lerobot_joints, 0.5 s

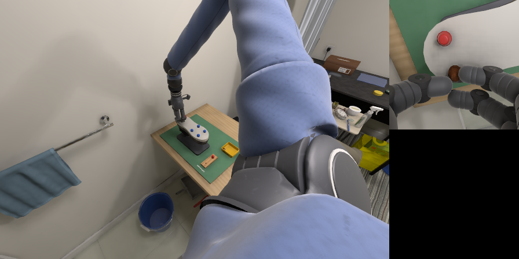R joints -51 135 4 100 -32 18 -19, 695 -605 173, 0 0 -100, -89 45 0, 0, tips 0 -14 159, 15 14 161, -15 3 156. Torso joints 829. Base. Head -50 44. Camera 109 -72 848, 46 -55 -70, -76 -65 0
{"j1.pos": -50.5, "j2.pos": 135.5, "j3.pos": 4.5, "j4.pos": 100.0, "j5.pos": -32.4, "j6.pos": 18.2, "j7.pos": -19.3, "grip.pos": 0, "thumb_x.pos": 0.0, "thumb_y.pos": -13.7, "thumb_z.pos": 159.0, "index_x.pos": 15.2, "index_y.pos": 14.4, "index_z.pos": 161.3, "middle_x.pos": -15.2, "middle_y.pos": 3.4, "middle_z.pos": 156.5, "t1.pos": 828.7, "forward.pos": 0.0, "left.pos": 0.0, "turn_left.pos": 0.0, "pan.pos": -49.7, "tilt.pos": 43.9}

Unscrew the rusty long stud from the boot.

{"j1.pos": -49.8, "j2.pos": 142.9, "j3.pos": -5.6, "j4.pos": 101.8, "j5.pos": -19.6, "j6.pos": 19.4, "j7.pos": -73.7, "grip.pos": 0, "thumb_x.pos": 0.0, "thumb_y.pos": -5.5, "thumb_z.pos": 153.5, "index_x.pos": 15.2, "index_y.pos": 3.8, "index_z.pos": 155.8, "middle_x.pos": -15.2, "middle_y.pos": 3.7, "middle_z.pos": 156.2, "t1.pos": 828.6, "forward.pos": 0.0, "left.pos": 0.0, "turn_left.pos": 0.0, "pan.pos": -49.7, "tilt.pos": 44.0}
